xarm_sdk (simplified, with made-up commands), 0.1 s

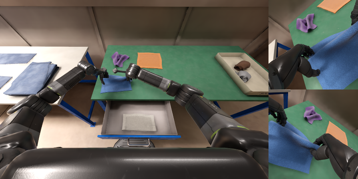R 543 51 872, 0 14 -99, 100 2 0, 0, tips 16 45 122, 19 61 125, 4 60 125, -12 54 122, -28 56 109. L 565 242 843, -12 -10 -99, -98 14 10, 65, tips 15 -7 124, 21 -86 125, 4 -88 126, -13 -86 122, -27 -87 110. Base. Head 0 54. Camera 73 2 1414, 57 0 -82, 0 -100 0
right.set_servo_cartesian([543.0, 51.3, 871.8, 179.9, -8.1, 91.0])
right.set_gripper_position(2)
right.move_thumb(15.9, 45.4, 121.5)
right.move_index(19.1, 61.0, 125.4)
right.move_middle(4.1, 60.2, 125.0)
right.move_ring(-12.4, 54.4, 121.6)
right.move_little(-27.6, 56.4, 109.5)
left.set_servo_cartesian([565.3, 241.8, 843.2, 174.1, -6.5, -97.7])
left.set_gripper_position(572)
left.move_thumb(14.7, -7.4, 124.1)
left.move_index(21.2, -85.9, 125.4)
left.move_middle(4.1, -88.1, 125.9)
left.move_ring(-12.5, -86.1, 121.6)
left.move_little(-27.1, -87.0, 109.8)
base.move(0.0, 0.0, 0.0)
head.move(0.0, 54.3)

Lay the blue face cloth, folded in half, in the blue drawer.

right.set_servo_cartesian([543.0, 51.1, 871.5, 179.9, -8.1, 90.9])
right.set_gripper_position(0)
right.move_thumb(19.1, 70.1, 108.2)
right.move_index(19.6, 40.9, 117.4)
right.move_middle(4.7, 51.3, 121.5)
right.move_ring(-12.4, 54.3, 121.6)
right.move_little(-27.7, 56.4, 109.5)
left.set_servo_cartesian([565.0, 242.5, 844.3, 173.7, -6.4, -97.6])
left.set_gripper_position(575)
left.move_thumb(14.7, -7.3, 124.1)
left.move_index(21.2, -86.1, 125.4)
left.move_middle(4.0, -87.8, 126.1)
left.move_little(-27.9, -90.6, 108.4)
base.move(-0.2, 0.0, 0.0)
